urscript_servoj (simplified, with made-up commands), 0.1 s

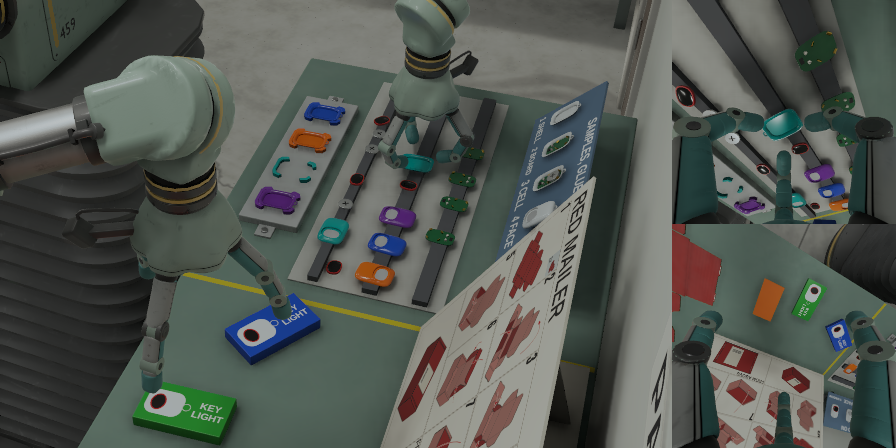R joints 114 64 -99 96 -123 126 78, 464 -410 221, 0 0 -100, 0 100 0, 142, tips 0 -82 147, 71 41 147, -71 41 147. L joints 78 32 -84 95 -136 110 30, 519 153 19, 0 0 -100, 100 6 0, 49, tips 0 33 133, 28 -16 134, -28 -17 133. Torso joints 294. Camera 821 -1009 946, -26 70 -66, 93 36 2
right: servoj([1.9906, 1.1095, -1.7306, 1.6712, -2.1437, 2.2049, 1.3604])
right: rq_move(0)
right: set_thumb([0.000, -0.082, 0.147])
right: set_index([0.071, 0.041, 0.147])
right: set_middle([-0.071, 0.041, 0.147])
left: servoj([1.3600, 0.5587, -1.4660, 1.6523, -2.3743, 1.9240, 0.5194])
left: rq_move(167)
left: set_thumb([0.000, 0.033, 0.133])
left: set_index([0.028, -0.016, 0.134])
left: set_middle([-0.028, -0.017, 0.133])
set_torso([0.294])

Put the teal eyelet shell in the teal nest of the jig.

right: servoj([1.9901, 1.1091, -1.7309, 1.6701, -2.1435, 2.2045, 1.3599])
left: servoj([1.3535, 0.5578, -1.4660, 1.6493, -2.3781, 1.9210, 0.5276])
left: set_thumb([0.000, 0.032, 0.133])
left: set_middle([-0.029, -0.016, 0.134])
